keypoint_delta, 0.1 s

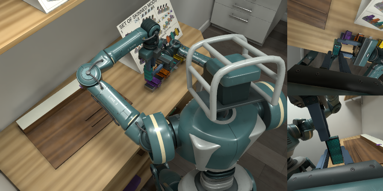R 1 893 811, -61 -1 -79, -79 1 61, 37. L 7 839 793, 0 100 -1, 61 1 79, 24. Base. Camera 1876, -2 80 60, 100 3 0

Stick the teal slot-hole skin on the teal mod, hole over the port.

R500500500471499523530499477 L496494502501500500501500500 B500500500
